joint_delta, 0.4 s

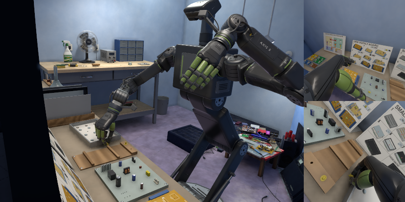R joints 46 27 -62 95 29 -68 41, 527 -67 18, -1 -1 -100, 95 32 -1, 0, tips 15 36 124, 16 57 125, 6 43 74, -10 40 66, -21 39 60. L joints 65 77 -25 126 72 -93 91, 438 329 388, 36 -42 -84, -76 -65 1, 96, tips 15 12 123, 21 -106 124, 4 -106 125, -13 -107 122, -28 -104 102. Torso joints 410. Base. Camera 919 828 513, -55 -78 -29, -82 56 5

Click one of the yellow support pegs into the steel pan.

R500500500500500500500501t501506498i501494498m500500498r500501497l500500498 B500500500
